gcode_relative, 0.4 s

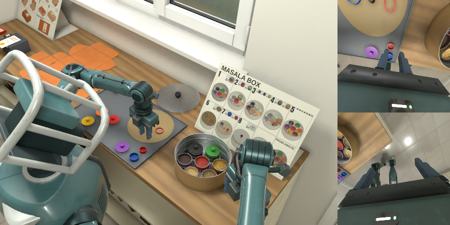R 442 -238 290, 0 0 -100, 0 -100 0, 110. L 378 261 109, 1 0 -100, 37 -93 1, 28. Base. Camera 86 -553 1035, 31 65 -69, 90 -43 0

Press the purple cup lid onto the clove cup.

T2 G91 G1 X-65.8 Y39.5 Z-31.1 A-0.2 B0.4 C0.0 S27.7
